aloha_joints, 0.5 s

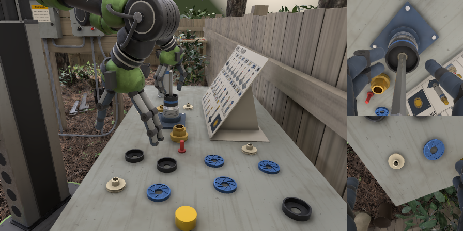R joints 0 39 37 0 -116 0, 600 -221 145, 0 0 -100, 100 0 0, 126, tips 0 -75 146, 12 74 147, -12 74 147. L joints -15 6 85 -39 -81 -102, 521 170 132, 0 -1 -100, 50 87 -1, 55, tips 0 36 145, 12 -35 147, -12 -36 147. Torso joints 816. Base. Camera 887 -604 365, -39 84 -37, 91 42 1
[-0.267, 0.099, 1.491, -0.674, -1.422, -1.781, 0.43, 0.000, 0.036, 0.145, 0.012, -0.035, 0.147, -0.012, -0.036, 0.147, 0.000, 0.681, 0.643, 0.000, -2.021, 0.000, 1.00, 0.000, -0.075, 0.146, 0.012, 0.074, 0.147, -0.012, 0.074, 0.147, 0.816, 0.000, 0.000, 0.000]

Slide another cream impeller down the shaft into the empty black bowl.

[-0.008, 0.027, 1.520, -0.623, -1.218, -1.978, 0.46, 0.000, 0.038, 0.145, 0.012, -0.037, 0.147, -0.012, -0.038, 0.147, 0.000, 0.686, 0.631, 0.000, -2.016, 0.000, 1.00, 0.000, -0.075, 0.146, 0.012, 0.074, 0.147, -0.012, 0.074, 0.147, 0.816, 0.000, 0.000, 0.000]
